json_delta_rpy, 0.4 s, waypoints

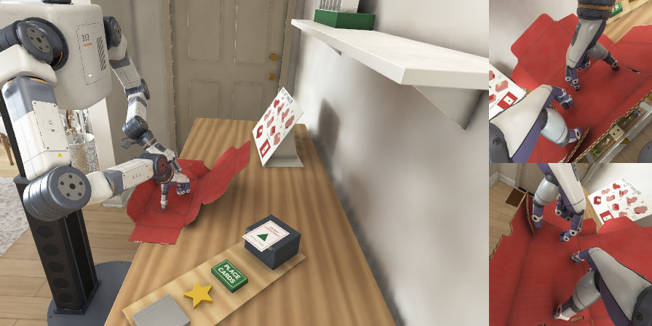R 348 -17 835, 2 2 -100, 45 89 3, 96, tips 15 -12 122, 24 106 124, 6 107 125, -10 40 66, -21 39 60. L 294 89 856, 9 -3 -100, -97 23 -10, 47, tips 15 -17 124, 24 -79 125, 6 -79 125, -10 -40 66, -21 -39 60. Camera 574 -954 1485, 2 89 -46, 100 1 6

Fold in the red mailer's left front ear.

{"right": {"position": {"x": -4.2, "y": -4.2, "z": -11.5}, "rotation": {"roll": -1.4, "pitch": 1.2, "yaw": 0.5}, "grip": 0.92, "thumb": {"thumb_x": -2.4, "thumb_y": 4.7, "thumb_z": 0.8}, "index": {"index_x": 0.0, "index_y": 0.0, "index_z": 0.2}, "middle": {"middle_x": 2.7, "middle_y": -12.4, "middle_z": 2.1}, "ring": {"ring_x": 0.0, "ring_y": 0.1, "ring_z": -0.2}, "little": {"little_x": 0.2, "little_y": 0.0, "little_z": -0.1}}, "left": {"position": {"x": -2.3, "y": -0.7, "z": -1.9}, "rotation": {"roll": 0.4, "pitch": 0.7, "yaw": 1.1}, "grip": 0.51, "thumb": {"thumb_x": 1.9, "thumb_y": 2.2, "thumb_z": 0.0}, "index": {"index_x": 0.0, "index_y": 0.1, "index_z": 0.0}, "middle": {"middle_x": 0.0, "middle_y": 0.1, "middle_z": 0.0}, "ring": {"ring_x": 0.0, "ring_y": 0.0, "ring_z": -0.2}, "little": {"little_x": 0.4, "little_y": -0.1, "little_z": -0.8}}}
